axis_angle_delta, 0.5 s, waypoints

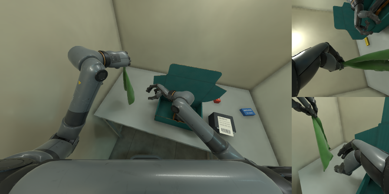R 500 -22 183, 1 78 -63, 97 13 19, 35, tips 17 21 123, 26 72 125, 6 72 125, -13 40 67. L 570 116 357, 75 6 -66, -19 97 -13, 0, tips 14 -40 124, 24 -52 125, 6 -50 125, -13 -48 121. Base. Head 0 54. Camera 123 0 679, 58 0 -81, 0 -100 0

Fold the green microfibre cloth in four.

right position: 0.2 -0.4 -0.9; rotation: 0.77 0.59 -0.24 9.5; gripper: 3.5; thumb: 0.0 0.0 0.0; index: 0.0 0.0 0.0; middle: 0.0 0.0 0.0; ring: 0.0 0.0 0.0
left position: 0.1 -1.0 0.1; rotation: 0.14 -0.63 -0.77 17.1; gripper: 0.0; thumb: 0.5 -2.0 -0.7; index: -0.1 1.2 -0.5; middle: 0.0 0.6 -0.3; ring: 0.0 0.0 0.0
base: 0.0 0.0 0.0
